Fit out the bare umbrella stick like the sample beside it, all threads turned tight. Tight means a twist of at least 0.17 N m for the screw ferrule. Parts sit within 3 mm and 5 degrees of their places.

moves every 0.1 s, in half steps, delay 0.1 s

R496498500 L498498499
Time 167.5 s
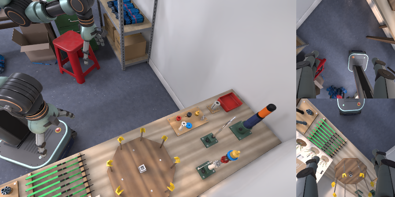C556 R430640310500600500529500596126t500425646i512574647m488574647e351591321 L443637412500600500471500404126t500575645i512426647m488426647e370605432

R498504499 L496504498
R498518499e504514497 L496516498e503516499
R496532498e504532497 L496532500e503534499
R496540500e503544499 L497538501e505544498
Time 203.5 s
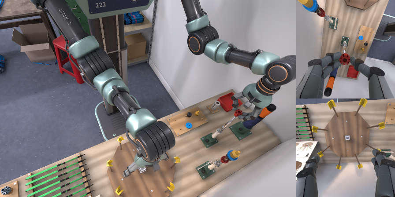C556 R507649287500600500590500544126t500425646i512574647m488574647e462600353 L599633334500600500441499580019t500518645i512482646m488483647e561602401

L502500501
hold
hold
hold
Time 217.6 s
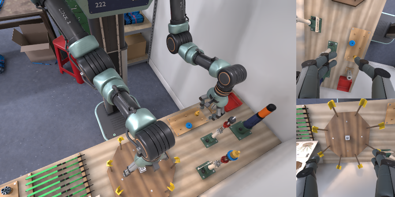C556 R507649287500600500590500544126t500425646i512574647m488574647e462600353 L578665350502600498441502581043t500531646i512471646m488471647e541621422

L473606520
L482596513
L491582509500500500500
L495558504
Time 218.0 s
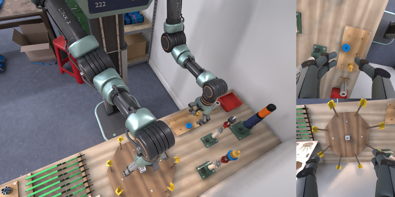C556 R507648287500600500590500544126t500425646i512574647m488574647e462600353 L573684353500600500441500581043t500531646i512471646m488471647e538623425

L496538503
L497518501
L499510502
hold
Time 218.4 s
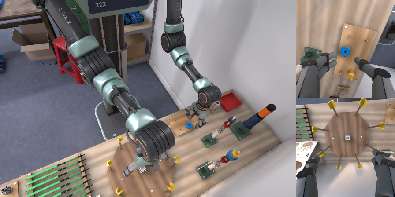C556 R507649287500600500590500544126t500425646i512574647m488574647e462600353 L573694354500600500441500581043t500531646i512471646m488471647e538623425

hold
hold
hold
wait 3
L499522502
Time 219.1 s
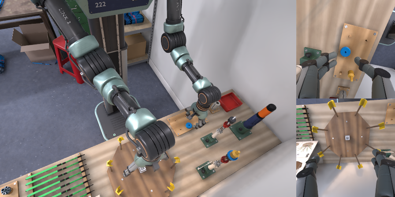C556 R507649287500600500590500544126t500425646i512574647m488574647e462600353 L573694354500600500441500581043t500531646i512471646m488471647e538623425

L499546502t500499500
L499558502t500496499i500502500m500503499
L499550502t500496500i500503500m500504500
L497532501t500495500i500504500m500505500
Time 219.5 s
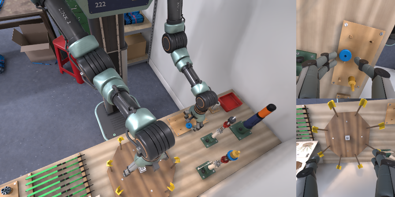C556 R507649287500600500590500544126t500425646i512574647m488574647e462600353 L573704354500600500441500581040t500529645i512471646m488472646e539622423

L497514501t500496500i500504500m500504500
Lt500495500i500504500m500505500
Lt500495500i500504500m500505500
L499498502t500495500i500504500
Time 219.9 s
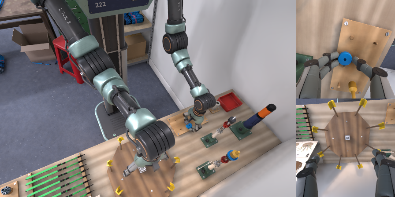C556 R507648287500600500590500544126t500425646i512574647m488574647e462600353 L573707354500600500441500581030t500523646i512476646m488477647e539621421

Lt500499500i500500501m500501500
Lt500495498i500503499m500503499
Lt500491497i500506498m500506498
L499496502t500489496i500508497m500508497
L499480502
L500458500t500489497i500508498m500508498
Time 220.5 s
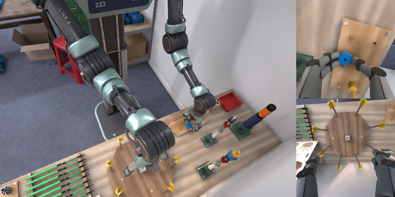C556 R507649287500600500590500544126t500425646i512574647m488574647e462600353 L573706354500600500441500581027t500522645i512477646m488478646e539622422

L504430497500498500500
L507410495500492500500
L514394491500482500500
L517392489500472500500
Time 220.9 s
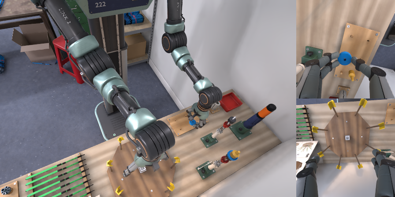C556 R507648287500600500590500544126t500425646i512574647m488574647e462600353 L574692353500600500438500578027t500521645i512477646m488478646e538622424

L519390485498466499500
L519394485498462499500
L519402485496462500500
L522402485494462499500
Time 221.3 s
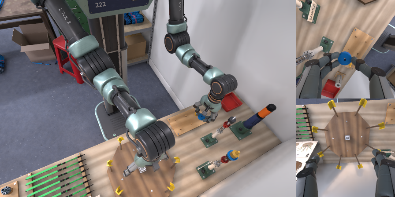C556 R507649287500600500590500544126t500425646i512574647m488574647e462600353 L578670350501600498420502561027t500521645i512477646m488478646e542621422

L521412486490464497500
L523412483488464496500
L526412482486464497500
L529414479486464497500
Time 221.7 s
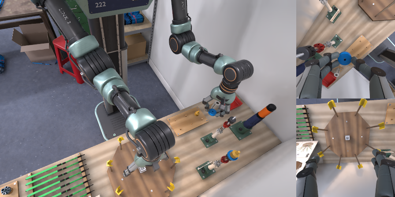C556 R507648287500600500590500544126t500425646i512574647m488574647e462600353 L584649345505599490406508534027t500521645i512477646m488478646e548618418

L534416475489466499500
L541422470495468502500
L546444465508474506500
L543476466518482512500
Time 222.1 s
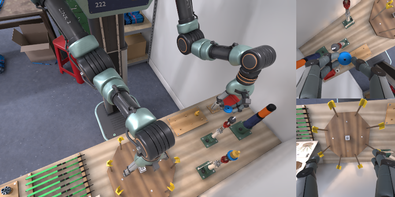C556 R507648287500600500590500544126t500425646i512574647m488574647e462600353 L591635340507599487401508514027t500521645i512477646m488478646e554614413

L533496472519488510500
L524508481514494508500
L513512489507498504500
L509508496
